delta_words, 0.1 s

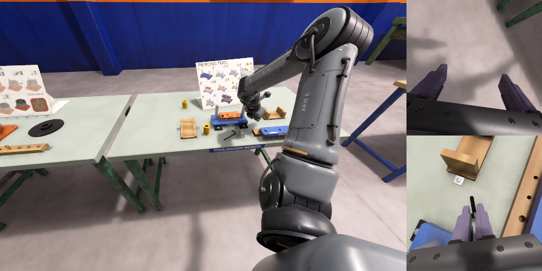R 316 467 649, 47 81 36, 62 0 -79, 12. L -356 761 -76, -15 94 30, 61 -16 78, 94. Base. Head -73 43. Camera 1396, 0 68 73, 100 0 0

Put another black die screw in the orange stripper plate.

R up 52 away 1 tipaway 0 close 12 L away 1 B500500500 E501500
